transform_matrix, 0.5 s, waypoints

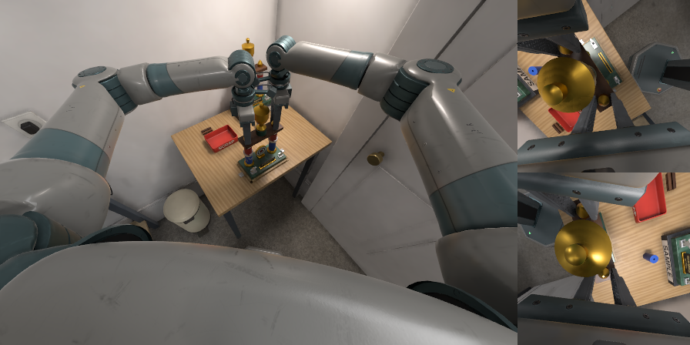R 665 41 218, 0 0 -100, 94 33 0, 34. L 569 137 216, 0 0 -100, -94 -33 0, 34. Base. Camera 124 13 728, 50 9 -86, 17 -99 0
right matrix: -0.329 0.944 -0.003 0.665 0.944 0.329 0.001 0.041 0.002 -0.003 -1.000 0.218; gripper: 0.034
left matrix: 0.331 -0.944 -0.003 0.569 -0.944 -0.331 0.002 0.137 -0.003 0.002 -1.000 0.216; gripper: 0.034
base: 0.000 0.000 0.000

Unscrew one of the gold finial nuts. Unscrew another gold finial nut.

right matrix: -0.313 0.950 -0.004 0.665 0.950 0.313 0.000 0.041 0.001 -0.003 -1.000 0.218; gripper: 0.000
left matrix: 0.307 -0.952 0.002 0.570 -0.952 -0.307 0.003 0.137 -0.002 -0.003 -1.000 0.217; gripper: 0.000
